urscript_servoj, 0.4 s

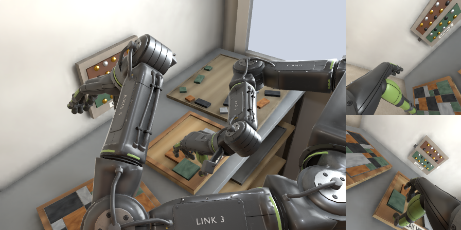R joints 78 -4 -94 112 32 -113 109, 382 102 58, 22 -1 -98, 97 -5 22, 52, tips 17 4 120, 16 94 123, 5 48 97, -10 40 66, -22 39 60. L joints 95 49 -64 112 55 -104 44, 513 260 274, 14 30 -94, -99 0 -15, 96, tips 15 12 123, 21 -106 124, 4 -106 125, -13 -107 122, -28 -104 102. Torso joints 368. Base. Camera 45 570 701, 50 -60 -63, -80 -60 -5
servoj([1.3689, -0.0690, -1.6350, 1.9619, 0.5595, -1.9776, 1.9026]) # right
rq_move(118) # right
set_thumb([0.017, 0.004, 0.120]) # right
set_index([0.016, 0.094, 0.123]) # right
set_middle([0.005, 0.048, 0.097]) # right
set_ring([-0.010, 0.040, 0.066]) # right
set_little([-0.022, 0.039, 0.060]) # right
servoj([1.6589, 0.8526, -1.1122, 1.9485, 0.9591, -1.8200, 0.7674]) # left
rq_move(0) # left
set_thumb([0.015, 0.012, 0.123]) # left
set_index([0.021, -0.106, 0.124]) # left
set_middle([0.004, -0.106, 0.125]) # left
set_ring([-0.013, -0.107, 0.122]) # left
set_little([-0.028, -0.104, 0.102]) # left
set_torso([0.368])
set_base([0.000, 0.000, 0.0000])

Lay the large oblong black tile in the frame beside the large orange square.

rq_move(0) # right
set_thumb([0.015, -0.012, 0.123]) # right
set_index([0.024, 0.105, 0.124]) # right
set_middle([0.006, 0.105, 0.125]) # right
set_little([-0.021, 0.039, 0.060]) # right
set_base([0.000, 0.000, 0.0002])
